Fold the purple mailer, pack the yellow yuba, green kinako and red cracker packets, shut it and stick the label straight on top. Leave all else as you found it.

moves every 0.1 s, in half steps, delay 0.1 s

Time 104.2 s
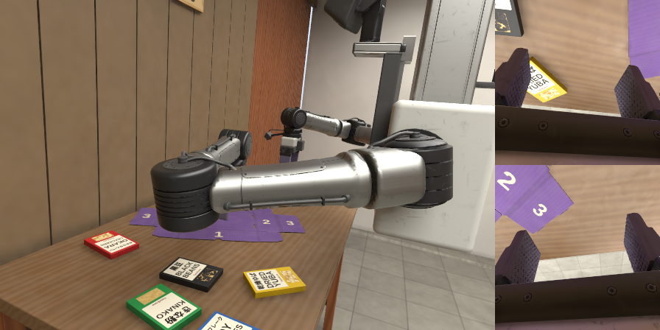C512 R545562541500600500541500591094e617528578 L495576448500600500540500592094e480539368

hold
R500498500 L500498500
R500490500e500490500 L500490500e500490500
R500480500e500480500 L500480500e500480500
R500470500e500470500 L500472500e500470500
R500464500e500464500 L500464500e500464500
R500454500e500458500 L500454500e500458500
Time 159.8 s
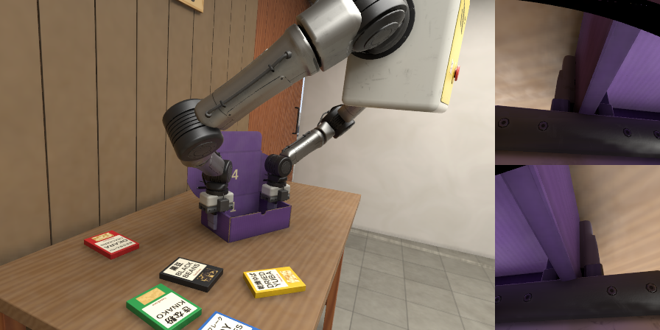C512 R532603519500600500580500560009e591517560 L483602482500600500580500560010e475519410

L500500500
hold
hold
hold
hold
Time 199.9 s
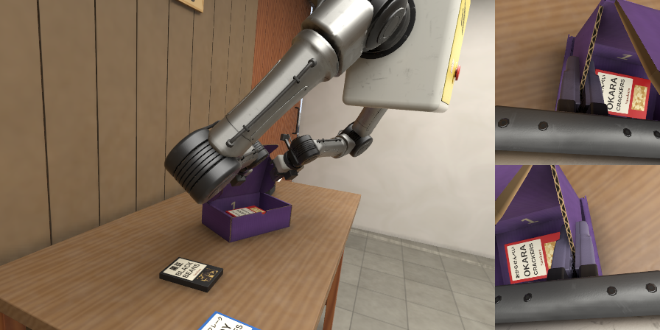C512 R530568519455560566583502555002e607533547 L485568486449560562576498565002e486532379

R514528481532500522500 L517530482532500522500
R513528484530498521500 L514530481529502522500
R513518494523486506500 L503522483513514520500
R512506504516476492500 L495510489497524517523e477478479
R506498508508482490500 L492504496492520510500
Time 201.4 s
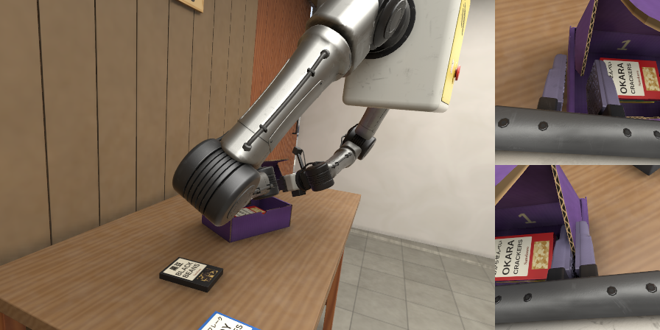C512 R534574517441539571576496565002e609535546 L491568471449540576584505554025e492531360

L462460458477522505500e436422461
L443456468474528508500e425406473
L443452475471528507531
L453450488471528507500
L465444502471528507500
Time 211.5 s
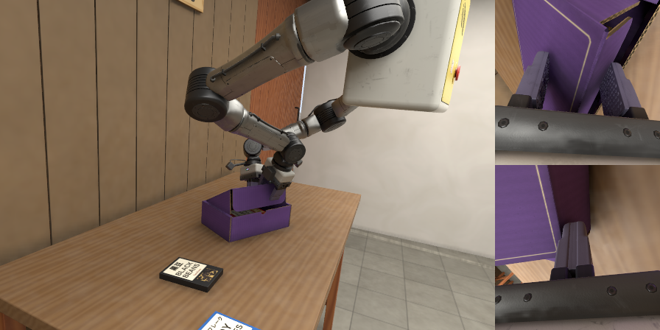C512 R513591535508591459436537568000e582512560 L524578501473590535555545430057e478502441

R504500502 L515514478491500494522
R516494513 L516510477481500486500
R533486528 L517512479475500480500
R556478549e553474537 L515516483471500478500
R571474556e568466541 L512520485470498477500
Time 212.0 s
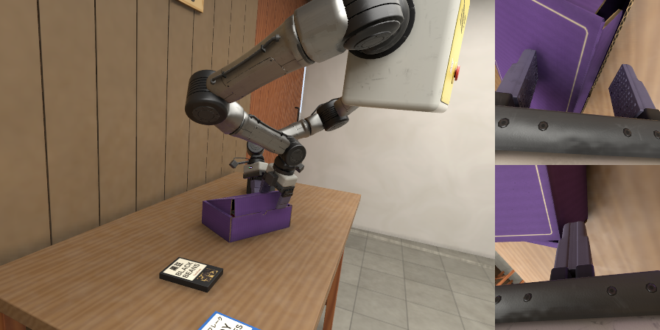C512 R520588540508591459436537568000e589510564 L528582496484596520559526424080e478503441

R569472546505500504500 L511522491473498477500
R557476525513502508532 L507524493477500479500
R549482506522502512500 L504522495483500485500
R544484497530504513500 L503518498490500492500
R541484490534504516500 L502516499
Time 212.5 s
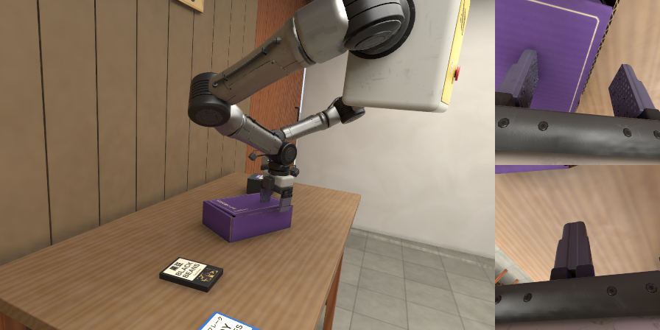C512 R535582547501596473435521573000e607502572 L529587495498600503562504422080e479504441

R541482485534504518500 L501514497
R542482484534504518500 L499510498
R541482482534504518500
R541482482534504518500
R539480484534504518500
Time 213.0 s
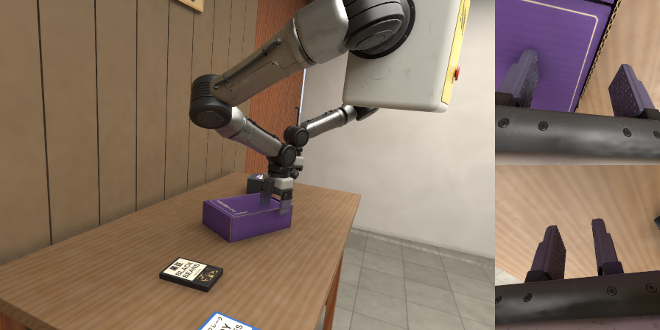C512 R545577542484599504438487577032e620499573 L529588495498600504562504422079e480505441

R538480489533504517500
R536482493534504516500
R533484500535504517500
R530486502534502518500
R529486512532500520500
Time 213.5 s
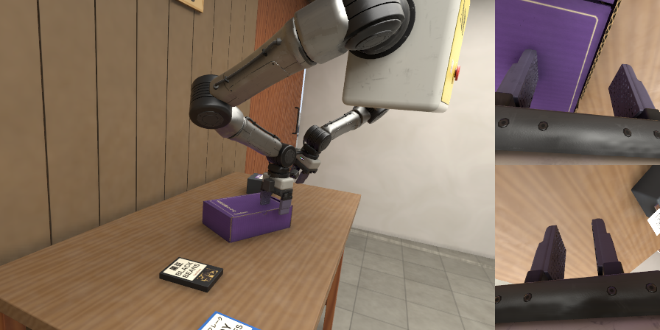C512 R555573541469589534445454570032e629501571 L529588495497600504562504422079e480505441

R529488522529498519500
R528492542522488519500
R526496562516476521500
R521500587516472521500
R511504600514472522500e553444504
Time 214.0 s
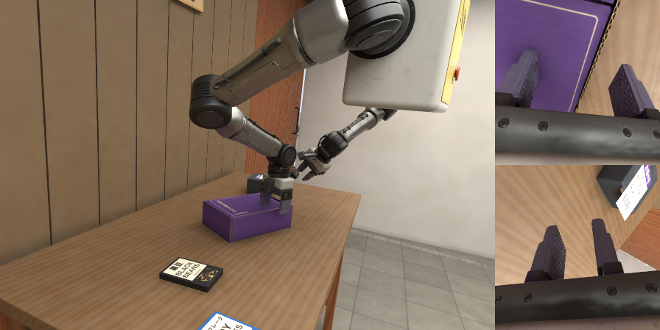C512 R561571554449574544447432551032e643493571 L529588495497600504562505422079e480505441

R506506607514472522500e540452502
R505508609514472522500
R506510607514470522500
R500512601513470520500
R484518580514472517500
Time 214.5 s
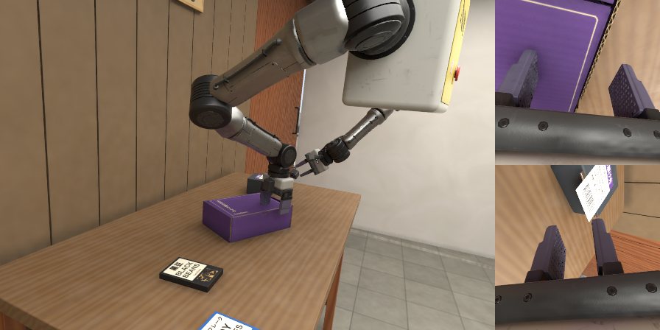C512 R562573582425556536452417528032e651486570 L529588495497600504562505422079e480505441

R468526560512476518500
R459530539511478517500
R456530524509482513500
R466520510507488510500
R482510502
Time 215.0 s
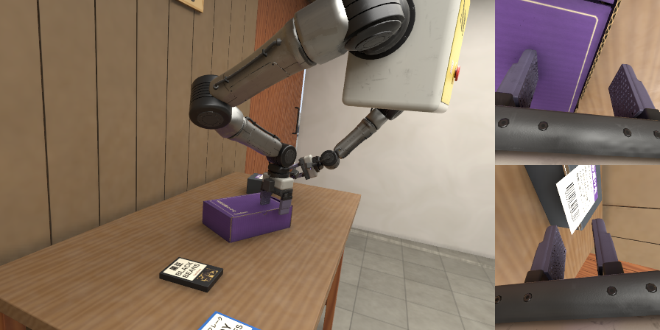C512 R553580592413543526459410512032e644497569 L529588495497600504562504422079e480505441

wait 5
R502500499
hold
hold
R500502500
R496516501
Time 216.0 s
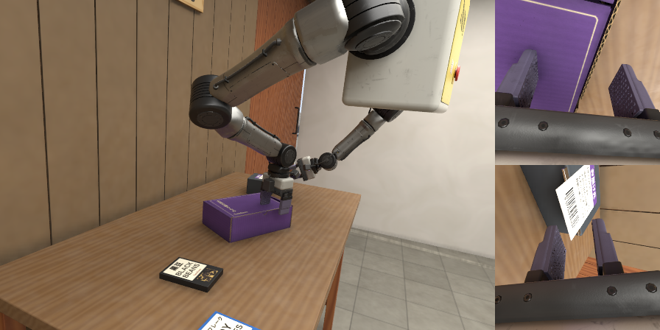C512 R552580592413542526460409512032e643497569 L529588495497600504562504422079e480505441

R488530503
R479532504500502500500
R474524508e468520499
R472514509
R471504510500500500482
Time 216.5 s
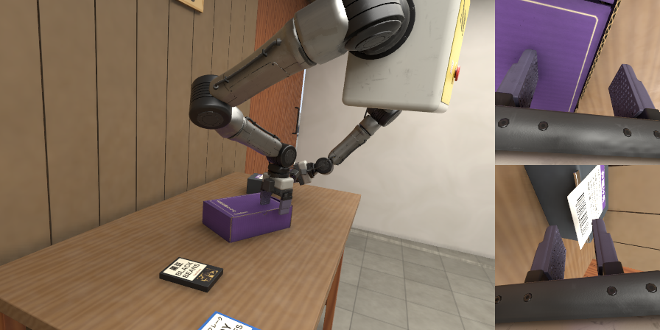C512 R548587593413542527460409512032e636503569 L529588495497600504562504422079e480505441

R469502508
R474500508
R484500505
R495500503
hold
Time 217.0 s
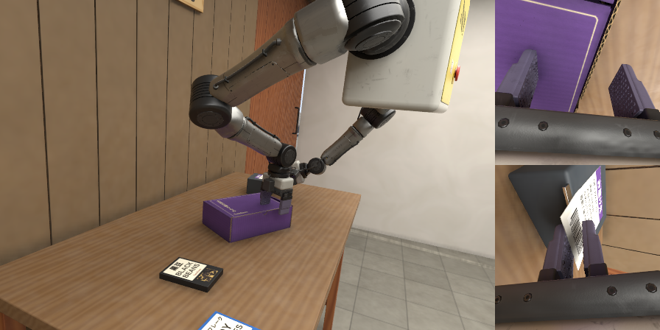C512 R542587596413542526460409512014e632505569 L529588495497600504562504422079e480505441

R502500499500500500486
hold
hold
hold
L499504498496500498460
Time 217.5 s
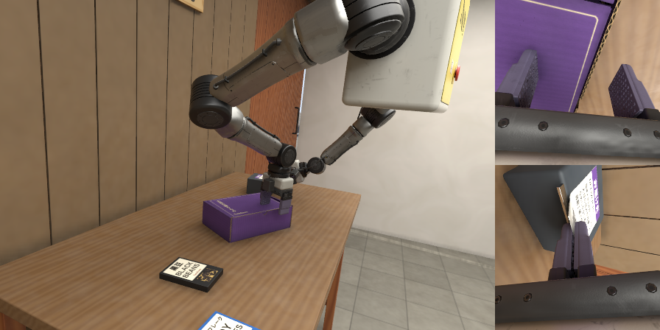C512 R541586596413541527461409512000e633505569 L529588495497600504562504422079e480505441

R508504497 L498486501496500498460
R512496497 L493464504496500498460
R522480493 L483438514496500498460e479454509
R529460493 L471428524496500498460
R529438493 L447440543499500498460
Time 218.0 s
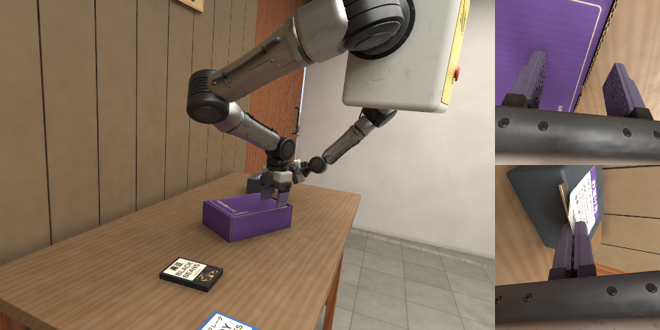C512 R544583594413542526460409512000e638501570 L527579497499600501562501421055e476497442

R529424486 L429466552500500500460
R521430467500504500500 L418486557500500500460
R510444443500508500500 L413494560501500502467
R493464416500512500500 L409498558e505486516
R485480397500516500500 L412498556504500502500
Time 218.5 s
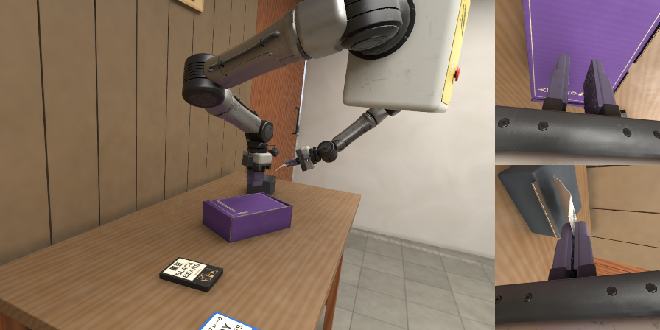C512 R550568588414542529460409513000e647491570 L510572509499600501562501421015e475493443

R482490390500518500500e478522500 L430498546
R483492387500518500500 L452498532
R483490387500518500500 L475500517
R483490387500518500500
R483490387500518500500
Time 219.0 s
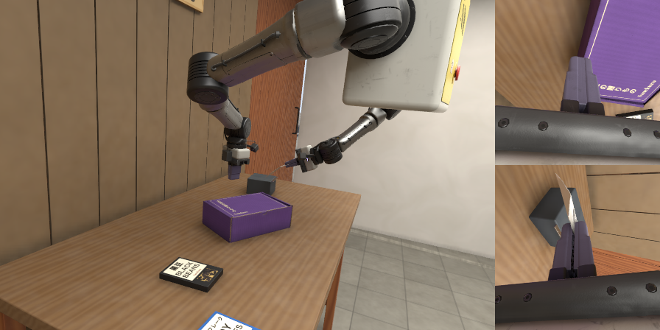C512 R545563557421543543462410520000e640500569 L493572520498600502562503421000e477492446

R481488388500518500500e445576474
R477490388500518500500e434586465
R469492391500518500500e425592451
R459498395500520500500e418598437 L500500500
R450500399501520502500e409594424
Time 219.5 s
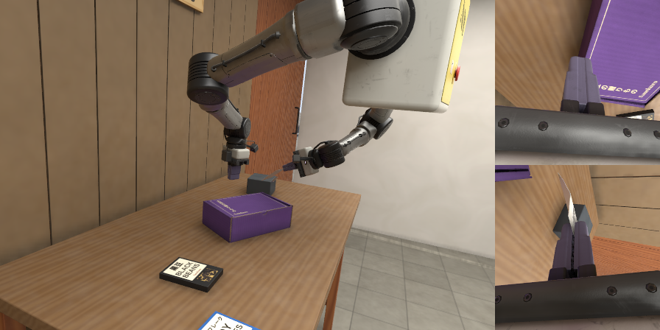C512 R540561530428543554465410526000e627518561 L494572520498600502562503421000e477492446

R440506405501520502500e403586415
R432508411500518500500e402574409
R425512415500518500500e404562405
R424512421500518500500e419554395
R435510435498514501500e452548398
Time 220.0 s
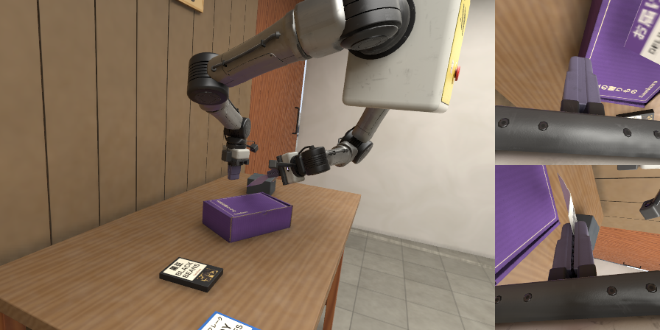C512 R524563506438542566471409531000e602539539 L494572520498600502562503421000e477492446

R455508453500510500500e482540411
R478506478e498524446
R494502494500502500500e502508482
hold
hold
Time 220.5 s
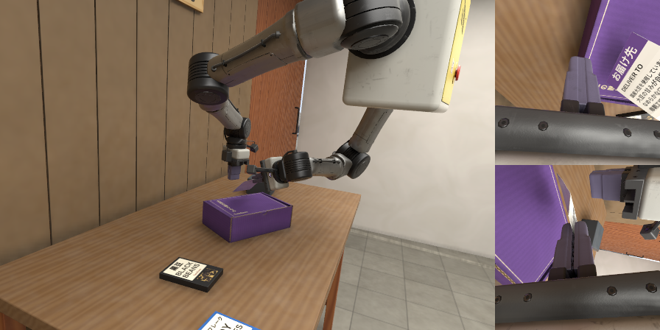C512 R513564495444543571473410533000e596547521 L494572520498600502562503421000e477492446

hold
hold
R498516501501502502500
R498530501504504502500
R499540498504504502500
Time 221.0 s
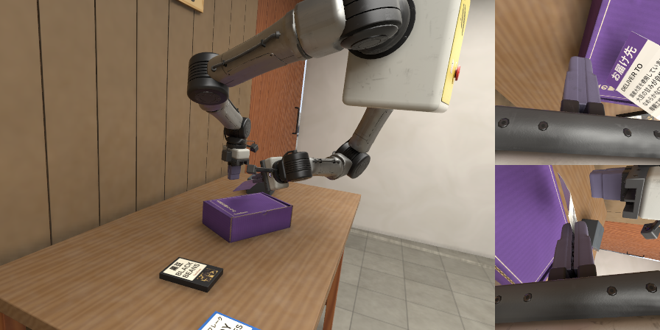C512 R513566495445542572475409533000e596548520 L494572520498600502562503421000e477492446

R501542497504502502500 L502500499
R504542495504500502500 L508504494500504500500
R508540490502500503500 L516512487500506500500
R509540489503500505500 L522526478
R508538490 L525536469
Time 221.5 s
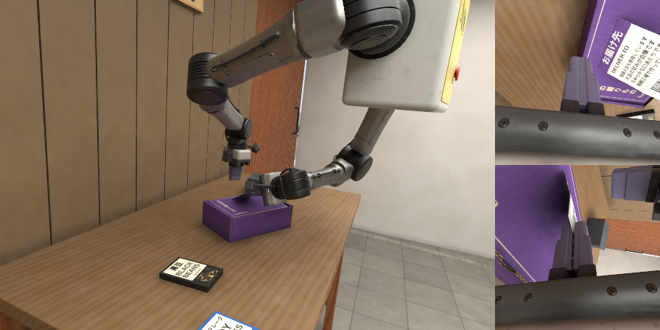C512 R514577494445538574478407530000e598549516 L496573518498600502560503420000e476493445

R507534493504500502500 L526542466
R504528492504500502500e497502492 L522544468
R502518496 L515542478
L509534489
L503526498
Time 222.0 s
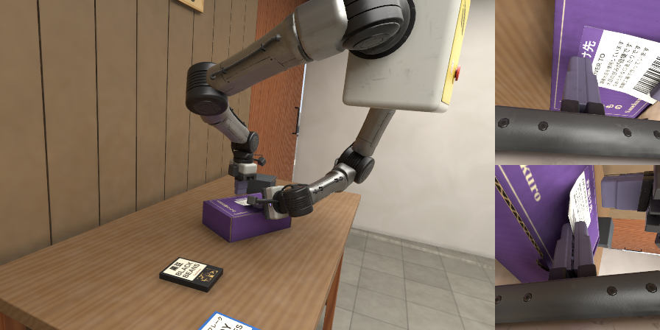C512 R515584492444534575480406527000e597550514 L501584511498600502560503420000e477500442

R500498500500498500512 L500518500
hold
R500500500500500500500
hold
hold
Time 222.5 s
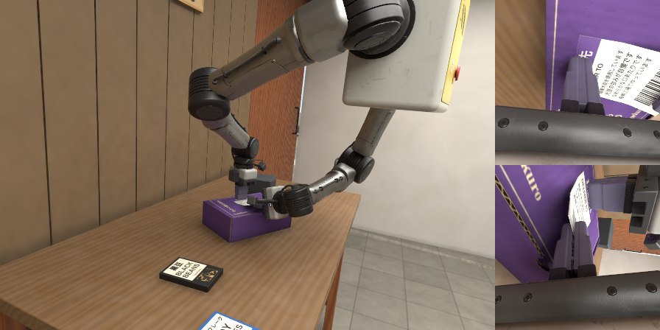C512 R515584492444534575479406527006e598550514 L501587511498600502560503420000e478501442

R500500500
hold
R504498492
R512496482
R524496467
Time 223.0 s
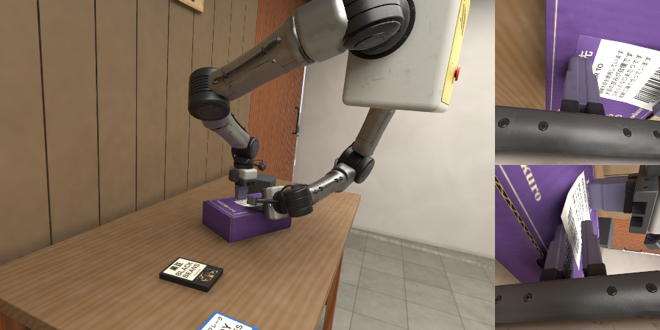C512 R515584492444534575479406527012e598550514 L501587511498600502560503420000e478501442

R535498455
R537508451
R532520457e523512463
R520542475e524510460
R508554490e513506470 L502504496
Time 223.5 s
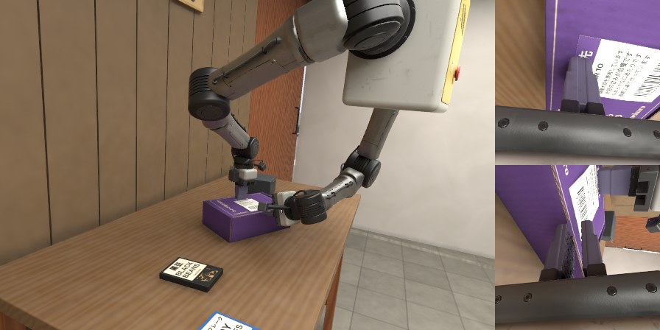C512 R523585482444534575479406527012e602553507 L501587511498600502560503420000e478501442

R492544510 L512504482
R484524520 L526506466e488498486
R488508515 L537506451e485498481
L542506444e485502477
L544506440e485506474
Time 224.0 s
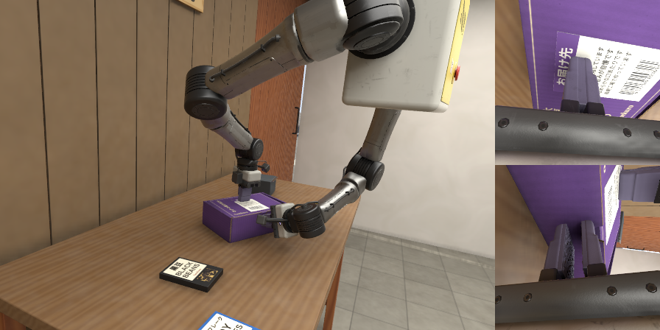C512 R522594483444534575480406527012e603553504 L507587504498600503560503420000e475500439

L542506444
L538506449
L533506456
L520506472
L511504488
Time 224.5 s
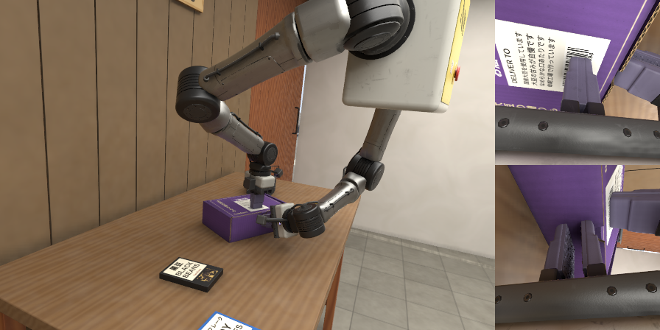C512 R522594483444534575480406527012e603553504 L515587492498600503560504420000e473502434

hold
L503504498
R502500499500500500528 L502502499499500498540
R516498480 L500486500500500500540
R532492457 L495466503500500500540
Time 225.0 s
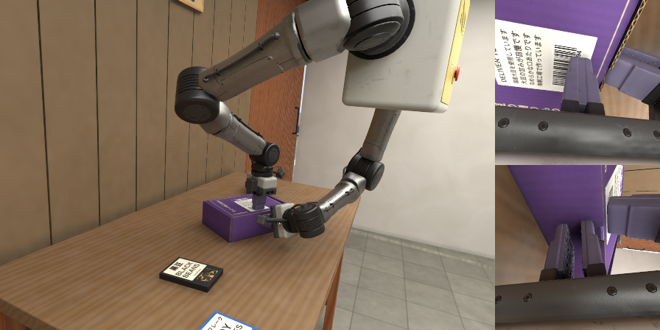C512 R523594482444534575480406527016e603554503 L516587491498600502560503420000e472502433

R546464439 L482440505500500500540
R546438436e546506460 L465426502497500499540
R538434449e560506449 L446424495499500498540
R528446462e557504448 L433432486499500498540
R516468480e535502470 L427440481497500499539
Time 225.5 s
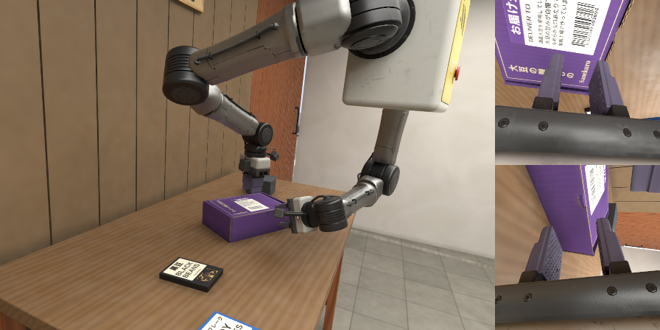C512 R533581468444535575479406528040e615555493 L506570490499600502560502420040e464489428

L429444483497500499500
R499498503 L442456488
L458468492499500498500
L479484494
hold
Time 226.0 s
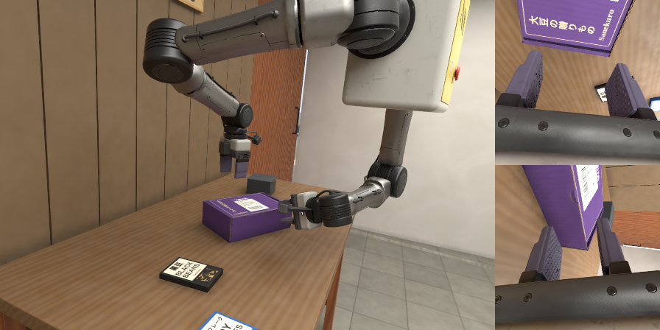C512 R534579467444534575479406527040e616555491 L493559487500600500560500420070e459481420

hold
hold
hold
hold
hold
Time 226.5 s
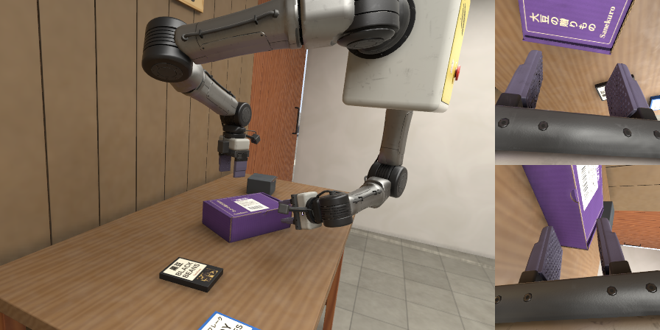C512 R534579467444534575480406527040e616555491 L493559486500600500560500420070e459481420

hold
hold
hold
hold
hold
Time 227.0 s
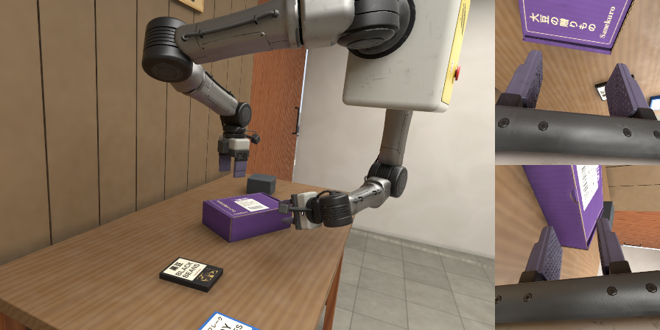C512 R534579467444534575480406527040e616555491 L493559486500600500560500420070e459481420

done
